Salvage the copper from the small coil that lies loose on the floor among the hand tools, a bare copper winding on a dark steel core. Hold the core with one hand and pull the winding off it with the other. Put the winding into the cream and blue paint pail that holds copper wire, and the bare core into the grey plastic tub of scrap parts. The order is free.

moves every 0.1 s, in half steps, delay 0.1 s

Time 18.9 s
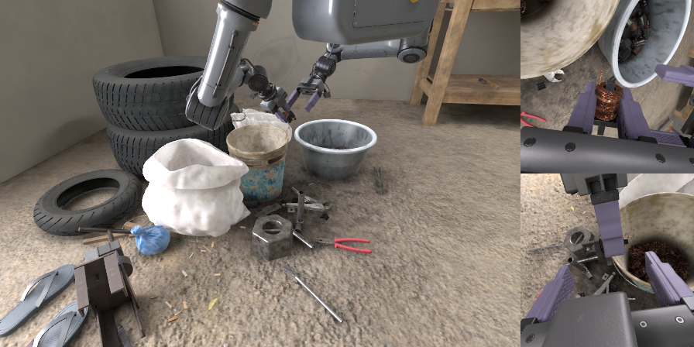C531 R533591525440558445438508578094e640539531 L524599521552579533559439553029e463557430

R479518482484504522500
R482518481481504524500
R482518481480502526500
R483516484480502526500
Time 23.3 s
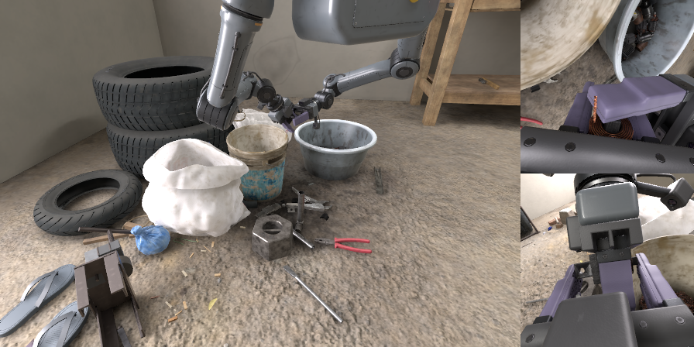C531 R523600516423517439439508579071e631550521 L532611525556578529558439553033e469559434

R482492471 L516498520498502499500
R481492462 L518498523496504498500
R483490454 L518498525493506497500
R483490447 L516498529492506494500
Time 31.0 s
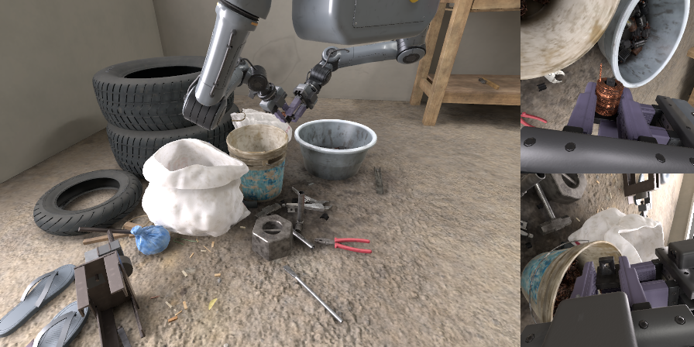C531 R526597513441561448448421467030e638539532 L524599521552579534559439553029e462556429

L487502516
R498498499 L479502528
L474502537
L469502543e500494530
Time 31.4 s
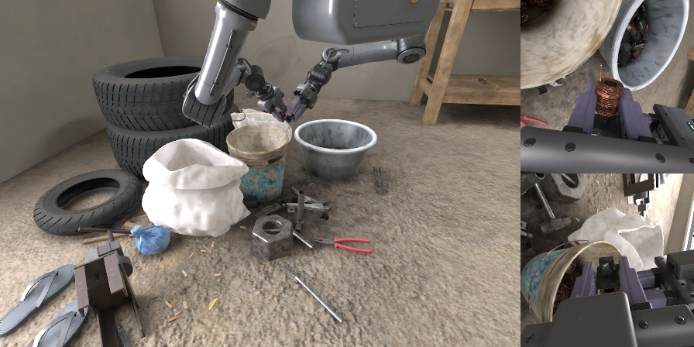C531 R526596513441561448448421467030e638539532 L519599526552579533559439553029e461555433

R503500503501500498500 L464504543
R515500515503504493500 L463510526502500505500
R532500531504510486500 L462516508504500510500
R554510551505516478500 L462518497505500515500
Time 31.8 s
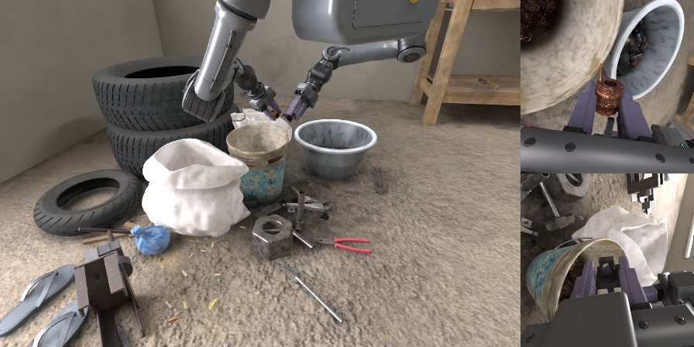C531 R529596517443565451443425467030e640537533 L511601532549580535561440552029e459554437

R575522569507518473500 L461516494506500518500
R581528576510518472500 L462514497503502519500
R579532579512520472500 L463512500500502520500
R577536579514520473500 L465508500500502520500
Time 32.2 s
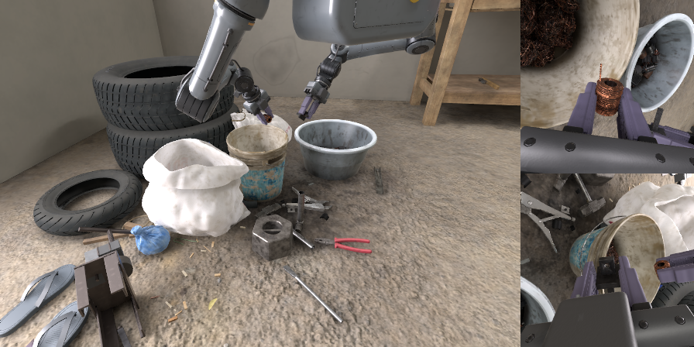C531 R546603533452580464424441472030e647530535 L503605531537586536570449550029e456552435

R576538576514520473500 L468508499500504520500
R577540574514520473500 L471510496498504521500
R577542574515520474500 L473510497496504520500
R576542576515520474500 L477508499495504517500
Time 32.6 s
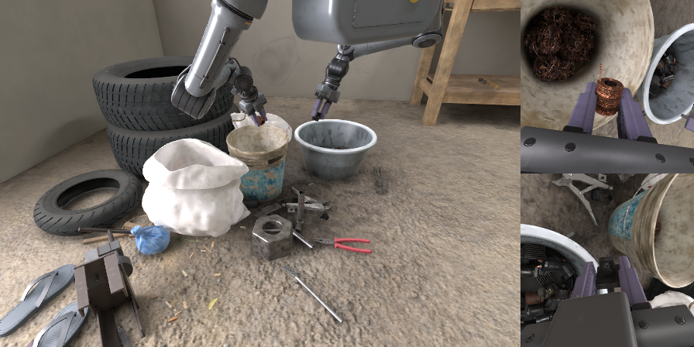C531 R563612550465591480410461480030e652526535 L496607530525591534578461548029e454550437

R575542575515520474500 L478510501495504517500
R575544575517520475500 L478512501494504519500
R575546573517522475500 L478512500492504518500
R572550570517524475500 L484516497490504518500
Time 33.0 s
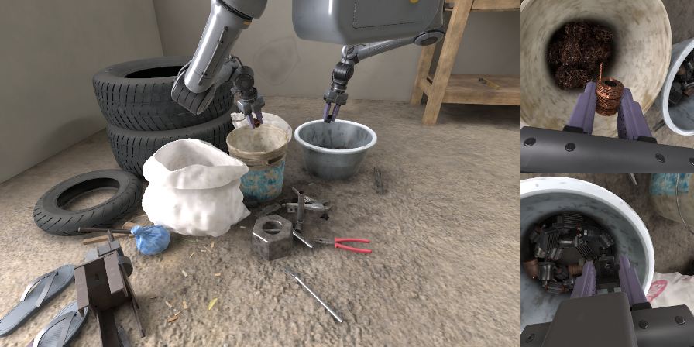C531 R578620565479598494403478490030e652525536 L492609530514595529584473548029e453549440

R567552563516522477500 L487518501491504516500
R548544546514518482500 L490516502494504515500
R527532529511514489500 L493514501495502511500
R511518511505508493500 L498510499
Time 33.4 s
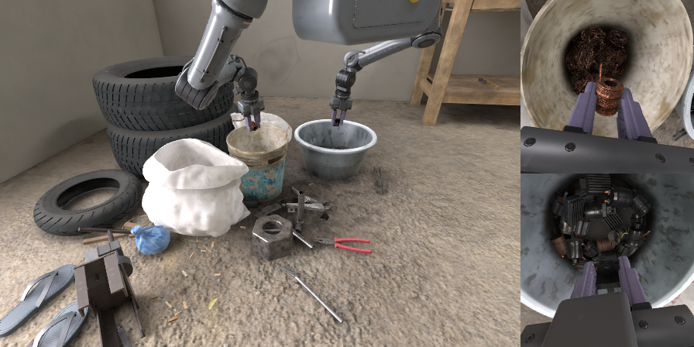C531 R591631578495600508400495505030e649527535 L489613530503597523588486546029e455548447

R502506501
hold
hold
hold
hold
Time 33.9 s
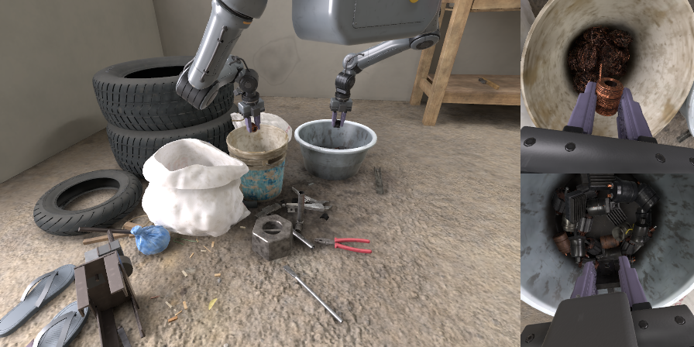C531 R591632578496600509400496506030e649528536 L489614530503597523588487546029e455548447

hold
L501500503
hold
hold
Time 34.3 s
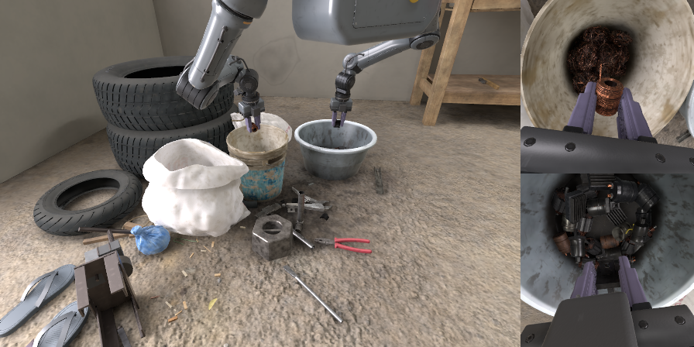C531 R591632578496600509400496506030e649528536 L489614530503597523588487546029e456548447

hold
R498518504 L501522507
R496536505 L503548514
R495548502 L504564517
R497556503502500501500 L505572515
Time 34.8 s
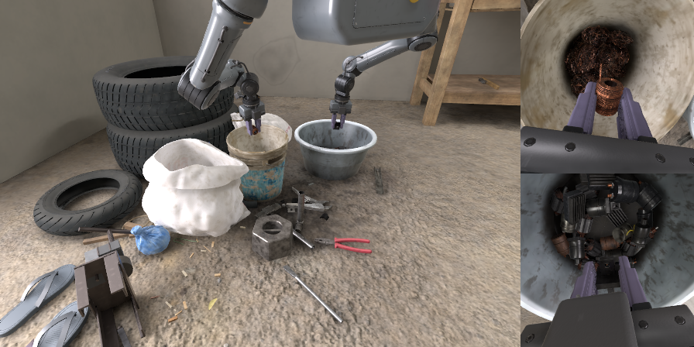C531 R591636579496600508400496506030e647530535 L490619532503597522588487546029e457548448

R498560504 L505578513
R498556504 L503578512
R498546504 L502566512
R498536504 L501550509
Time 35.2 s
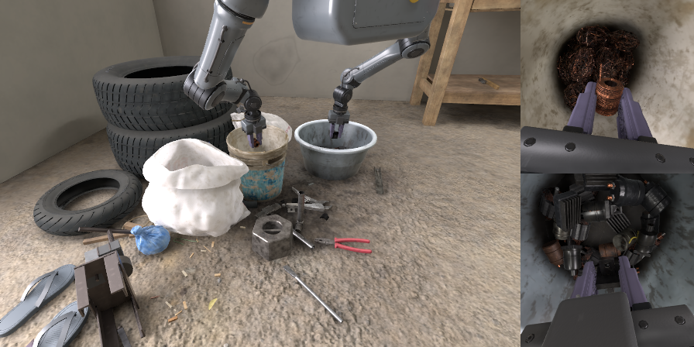C531 R590650579496600509400496506030e638537534 L490638535503597522588487547029e461549451

R498518504 L500526504
R499504502
L500500500
hold
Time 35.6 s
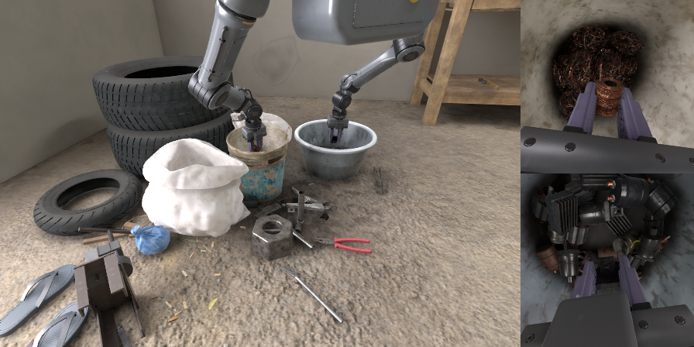C531 R590654580496599509400496506030e637538534 L490643536503597523588487546029e463550452

R501502498 L502504501
R508524497 L505520504
R515548491 L507540509
R518572488 L511562511500500500500
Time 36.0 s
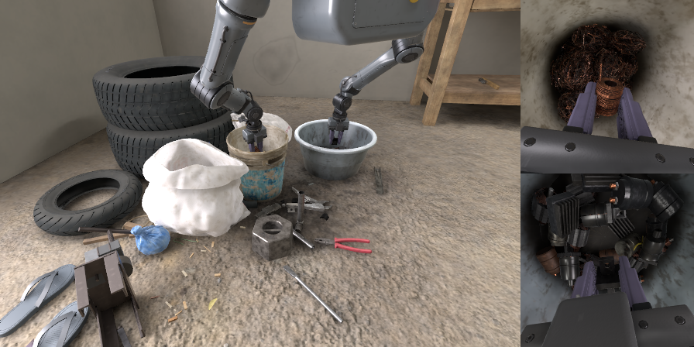C531 R592660579496600509400496506030e634540533 L491648537503597522588487546029e465550454

R518586488 L509572510
R512578492 L506564507
R505560498 L500548504
R499540502 L498532504
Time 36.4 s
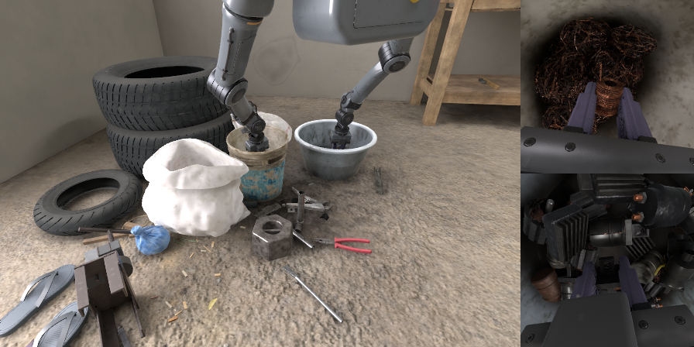C531 R595677577496600509400495506030e618548530 L493662539503597522588487546029e476550462

R499526502500500500519 L497518503500500500519
L500508500
hold
R505500498501500498500
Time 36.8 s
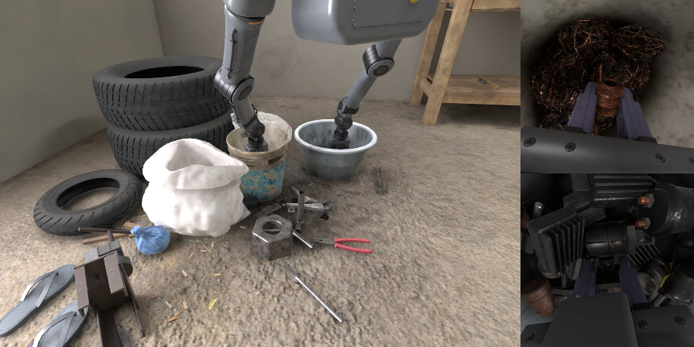C531 R594680577495599509400495506037e609549529 L492665539503597522588487546043e479550464

hold
hold
R498498499 L500498500
R498484499 L498480499
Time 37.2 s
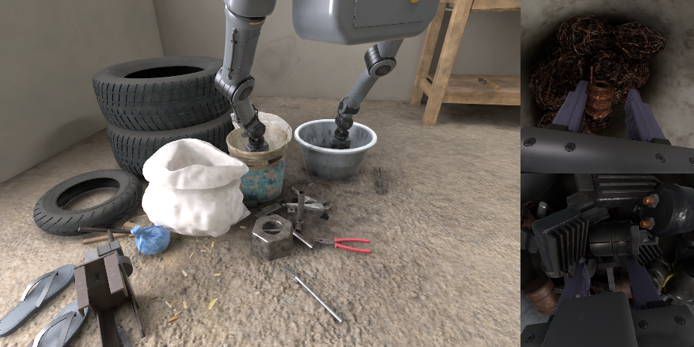C531 R595680577496599509400496506049e610549529 L493665539503597522588487546048e479550464

R501464498 L501458494
R506440496 L500436485e441508449
R506426492 L500418480
R504418491 L497410477
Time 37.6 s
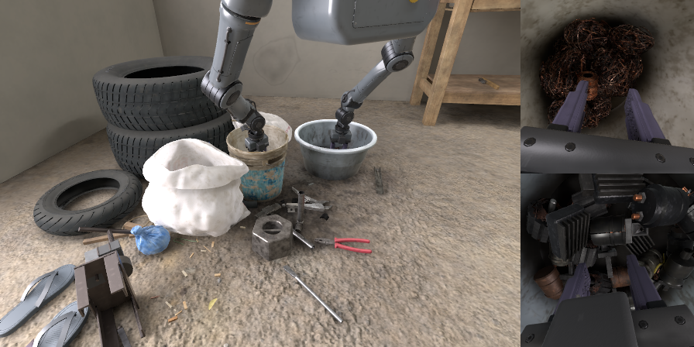C531 R596668576497599510400496506049e632543530 L493651536503597522588487546048e467551454

R499416491 L495406476
R499414493 L492406477
R501416492 L494406478
R501416492 L499406478
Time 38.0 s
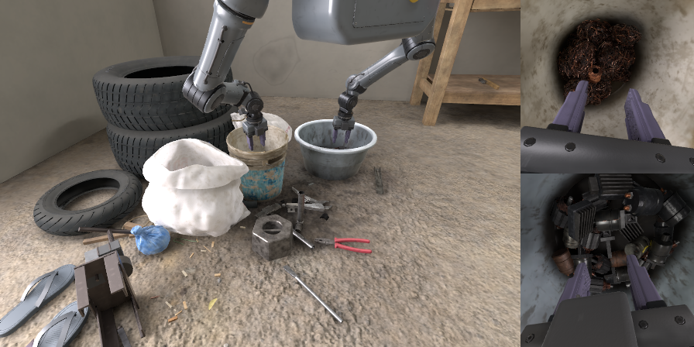C531 R596649574496599510400496506049e647534532 L491630531503597523588487546048e458550445

R503418493 L500408478
R502430494 L498424484
R500448496 L498442490
R498472499 L498466495
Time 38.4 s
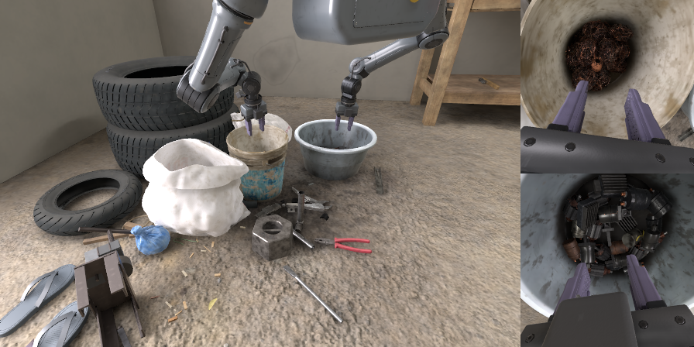C531 R597633573496599510400496506049e655526533 L491613527503597523588487546048e456549445

R497492501
hold
hold
hold
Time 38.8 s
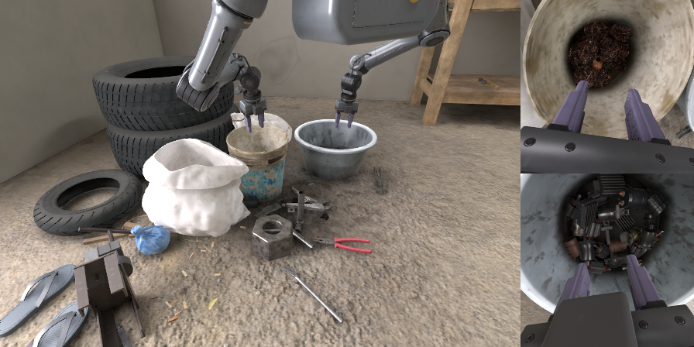C531 R596632573496599509400496506049e655525533 L491611527503597522588487546048e456549445

hold
hold
hold
hold
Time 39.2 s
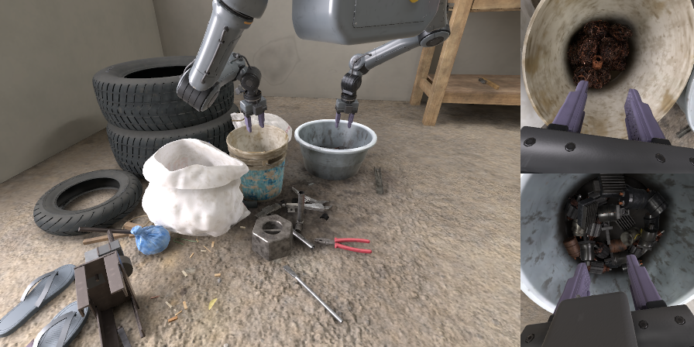C531 R596632573496599509400496506049e655525533 L491611527503597522588487546048e456549445

hold
hold
hold
hold
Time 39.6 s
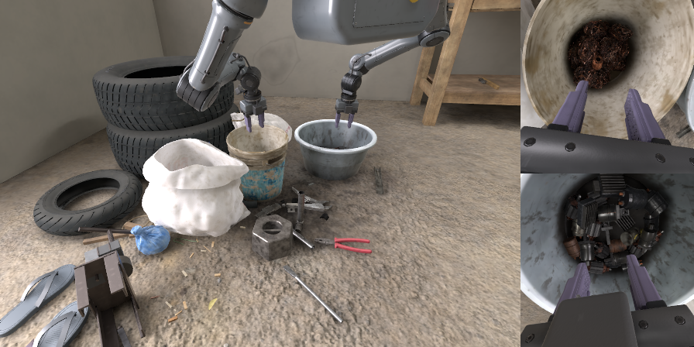C531 R596632573496599509400496506049e655525533 L491611527503597522588487546048e456549445

done
